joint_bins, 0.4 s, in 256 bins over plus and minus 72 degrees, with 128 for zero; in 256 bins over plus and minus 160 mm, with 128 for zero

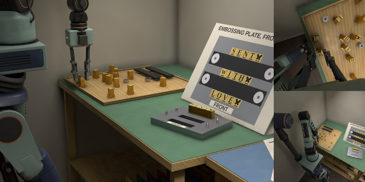R joints -42 33 -13 137 31 13 94, 308 161 57, -1 -1 -100, 100 -5 0, 32. Torso joints 412. Base. Camera -292 -1476 498, 44 85 -28, 89 -46 -2

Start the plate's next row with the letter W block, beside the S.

130 131 131 128 129 125 126 60 128 128 128 128
